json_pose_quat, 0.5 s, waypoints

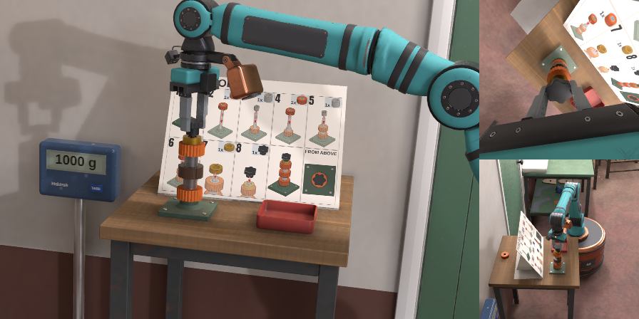R 904 184 196, 0 0 -100, -6 -100 0, 42. Base. Camera -6 1515 528, 50 -83 -24, -85 -52 6
{"arm": {"position": [0.904, 0.184, 0.196], "rotation": [0.000, 1.000, -0.031, 0.000], "gripper": 0.042}, "base": [0.000, 0.000, 0.000]}

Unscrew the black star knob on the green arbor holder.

{"arm": {"position": [0.904, 0.183, 0.195], "rotation": [0.001, 1.000, -0.032, 0.000], "gripper": 0.060}}
